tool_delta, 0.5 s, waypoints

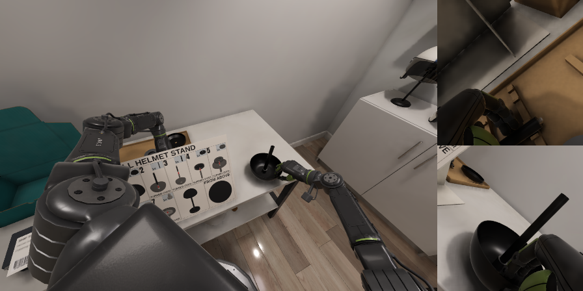R 277 624 397, -23 93 29, -57 -37 74, 0, tips 14 38 124, 23 50 124, 6 52 126, -10 43 56, -22 41 51. L -281 650 510, -5 99 15, -35 -16 93, 26, tips 15 -26 124, 23 -68 125, 6 -68 125, -10 -40 66, -22 -39 60. Base. Head 37 46. Camera 674, 0 73 69, 100 0 0

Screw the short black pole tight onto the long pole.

R500500500500500500501t501512496i498493497m499494497r500500500l500500500 L499501500500500500494t500496500i500504500m500505500r500500500l501500500
